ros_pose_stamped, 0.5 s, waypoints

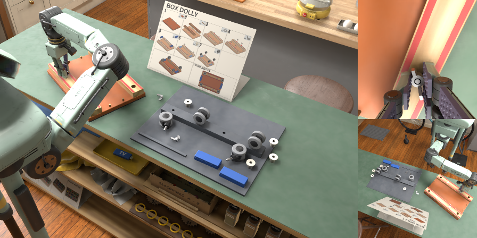R 595 372 950, 0 0 -100, -99 -16 0, 14. Base. Camera -69 -778 1894, 56 45 -69, 65 -76 2
pose: {position: {x: 0.5945, y: 0.3719, z: 0.9498}, orientation: {x: -0.763, y: 0.646, z: 0.000, w: 0.002}}
gripper: {position: 0.0136}
base: {forward: 0.0000, left: 0.0000, turn_left: 0.000}

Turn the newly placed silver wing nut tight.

pose: {position: {x: 0.5936, y: 0.3720, z: 0.9498}, orientation: {x: -0.777, y: 0.630, z: 0.000, w: 0.003}}
gripper: {position: 0.0460}
base: {forward: 0.0001, left: -0.0001, turn_left: 0.000}
